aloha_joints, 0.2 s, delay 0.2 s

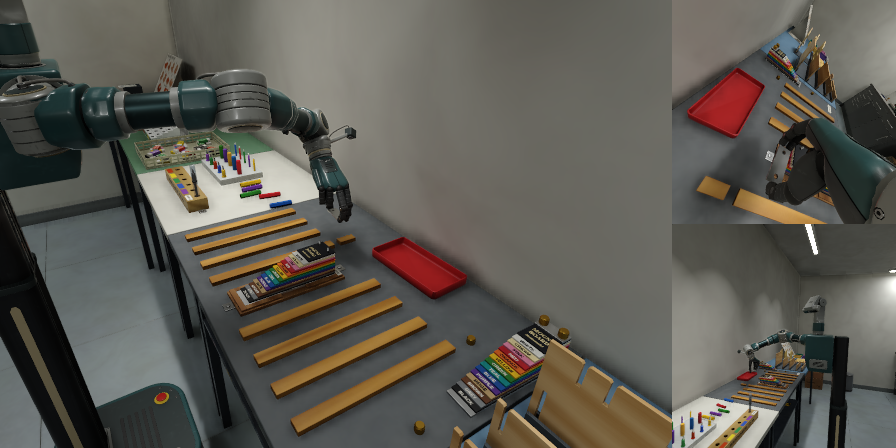R joints 96 28 -118 72 -102 96 -40, 618 -238 131, 1 -1 -100, -10 -100 1, 56, tips 16 10 125, 24 81 125, 7 81 125, -10 41 62, -21 40 56. Torso joints 769. Base. Camera 119 -1028 598, 47 75 -47, 85 -53 0
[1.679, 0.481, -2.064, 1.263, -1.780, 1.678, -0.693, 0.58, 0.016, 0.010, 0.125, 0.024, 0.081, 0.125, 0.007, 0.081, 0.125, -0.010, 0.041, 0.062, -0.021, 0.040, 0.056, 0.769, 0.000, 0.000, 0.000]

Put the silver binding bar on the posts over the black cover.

[1.735, 0.746, -2.129, 1.667, -1.882, 1.654, -0.608, 0.43, 0.015, 0.013, 0.125, 0.024, 0.080, 0.125, 0.007, 0.079, 0.125, -0.010, 0.041, 0.062, -0.021, 0.040, 0.055, 0.769, 0.000, 0.000, 0.000]
